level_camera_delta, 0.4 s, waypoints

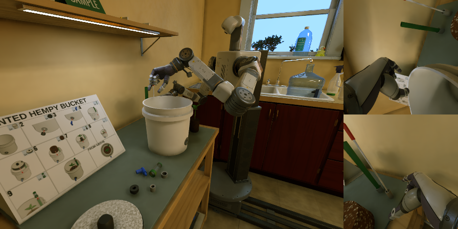R -85 363 1172, -20 62 -76, -97 -4 22, 72, tips 15 -12 123, 16 105 124, 6 44 75, -10 40 66, -21 39 60. L -85 167 829, -44 74 -51, 78 3 -63, 34, tips 15 -13 124, 15 -81 126, 6 -43 75, -10 -40 66, -21 -39 60. Base. Camera 456, 0 34 94, 100 -1 0

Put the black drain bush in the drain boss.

R500500500500500500499t500500500i500500500m500500500r500500500l500499500 L481513503488497506499t500500500i500500499m500500500r500500500l500500500 B500500500
